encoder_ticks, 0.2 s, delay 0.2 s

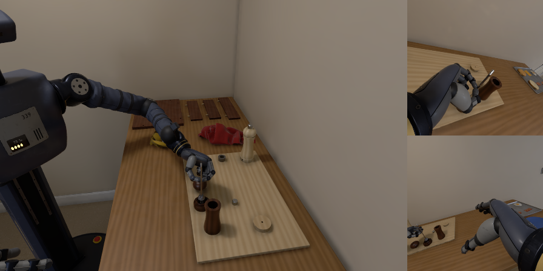R joints 39 60 -18 108 -87 44 -147, 573 -228 1171, 20 81 -56, 93 2 36, 96, tips 15 -12 123, 21 106 124, 4 106 125, -13 107 122, -28 104 102. L joints 26 57 -36 111 25 -37 114, 613 242 979, 50 -72 -48, -81 -59 4, 0, tips 17 -36 107, 20 -51 108, 7 -44 65, -10 -43 57, -22 -42 52. Torso joints 704. Base. Camera 929 -285 1537, -43 74 -52, 86 50 -1
2489,2735,1842,3276,1062,2551,370,96,15,-12,123,21,106,124,4,106,125,-13,107,122,-28,104,102,2349,2702,1640,3311,2334,1625,3340,0,17,-36,107,20,-51,108,7,-44,65,-10,-43,57,-22,-42,52,704,0,0,2048

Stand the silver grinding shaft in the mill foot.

2489,2736,1842,3276,1062,2551,370,96,15,-12,123,21,106,124,4,106,125,-13,107,122,-28,104,102,2341,2696,1640,3303,2326,1634,3339,0,18,-41,104,20,-47,106,7,-44,65,-10,-43,57,-22,-42,52,704,0,0,2048
